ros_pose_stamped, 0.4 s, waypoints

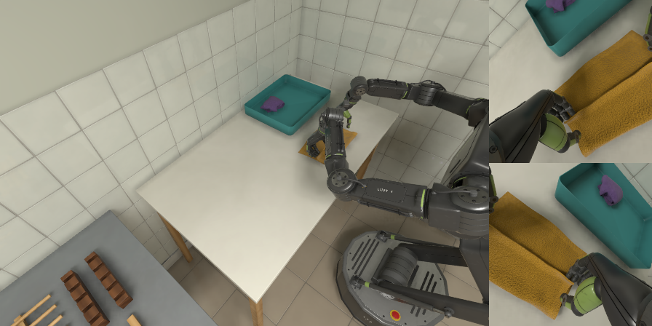R 540 -220 843, -42 -2 -91, 91 4 -42, 31, tips 15 24 124, 21 70 125, 4 69 125, -13 66 121, -28 70 109. L 531 4 844, -41 -1 -91, -91 -5 41, 30, tips 15 -24 124, 21 -70 125, 4 -68 125, -13 -67 121, -28 -71 110. Base. Camera 212 820 1722, 47 -47 -75, -75 -66 -6
right_pose: {position: {x: 0.5402, y: -0.2202, z: 0.8431}, orientation: {x: -0.675, y: -0.706, z: 0.154, w: 0.147}}
right_gripper: {position: 0.0305}
right_thumb: {thumb_x: 0.0147, thumb_y: 0.0243, thumb_z: 0.1238}
right_index: {index_x: 0.0208, index_y: 0.0701, index_z: 0.1252}
right_middle: {middle_x: 0.0042, middle_y: 0.0695, middle_z: 0.1250}
right_ring: {ring_x: -0.0125, ring_y: 0.0662, ring_z: 0.1215}
right_little: {little_x: -0.0282, little_y: 0.0699, little_z: 0.1093}
left_pose: {position: {x: 0.5306, y: 0.0035, z: 0.8443}, orientation: {x: 0.709, y: -0.674, z: -0.147, w: 0.150}}
left_gripper: {position: 0.0297}
left_thumb: {thumb_x: 0.0151, thumb_y: -0.0242, thumb_z: 0.1239}
left_index: {index_x: 0.0210, index_y: -0.0696, index_z: 0.1253}
left_middle: {middle_x: 0.0037, middle_y: -0.0682, middle_z: 0.1249}
left_ring: {ring_x: -0.0126, ring_y: -0.0670, ring_z: 0.1215}
left_little: {little_x: -0.0279, little_y: -0.0707, little_z: 0.1099}
base: {forward: 0.0000, left: 0.0000, turn_left: 0.000}

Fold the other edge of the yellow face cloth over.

right_pose: {position: {x: 0.6074, y: -0.2170, z: 0.8755}, orientation: {x: -0.689, y: -0.721, z: 0.056, w: 0.052}}
right_gripper: {position: 0.0319}
right_thumb: {thumb_x: 0.0148, thumb_y: 0.0237, thumb_z: 0.1248}
right_index: {index_x: 0.0208, index_y: 0.0698, index_z: 0.1257}
right_middle: {middle_x: 0.0042, middle_y: 0.0699, middle_z: 0.1253}
right_ring: {ring_x: -0.0126, ring_y: 0.0703, ring_z: 0.1215}
right_little: {little_x: -0.0275, little_y: 0.0724, little_z: 0.1091}
left_pose: {position: {x: 0.5953, y: 0.0065, z: 0.8776}, orientation: {x: 0.722, y: -0.688, z: -0.052, w: 0.057}}
left_gripper: {position: 0.0318}
left_thumb: {thumb_x: 0.0152, thumb_y: -0.0231, thumb_z: 0.1249}
left_index: {index_x: 0.0210, index_y: -0.0698, index_z: 0.1253}
left_middle: {middle_x: 0.0037, middle_y: -0.0701, middle_z: 0.1257}
left_ring: {ring_x: -0.0125, ring_y: -0.0705, ring_z: 0.1216}
left_little: {little_x: -0.0275, little_y: -0.0721, little_z: 0.1093}
base: {forward: -0.0001, left: -0.0001, turn_left: 0.000}
